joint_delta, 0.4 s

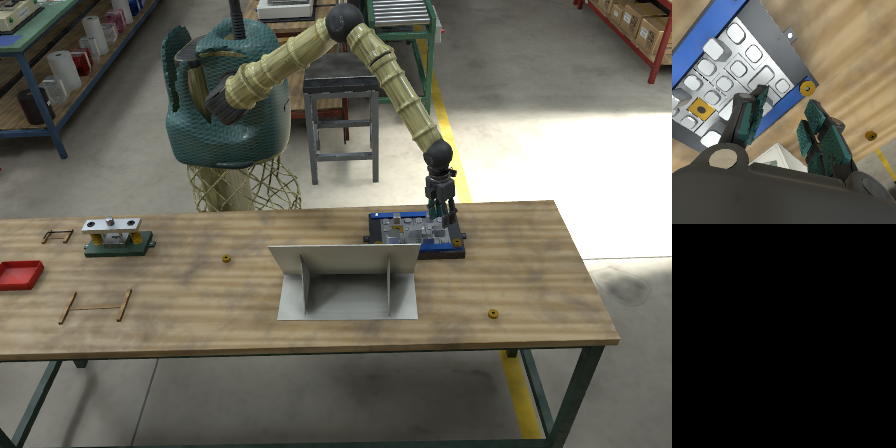R joints 128 -2 -24 87 33 -40 97, 851 -413 143, 13 -3 -99, 72 -69 11, 50. Torso joints 697. Base. Camera 925 -1810 1276, -23 73 -64, 97 25 -5

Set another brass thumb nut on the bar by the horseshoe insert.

R594562588629365660154500 B500500500
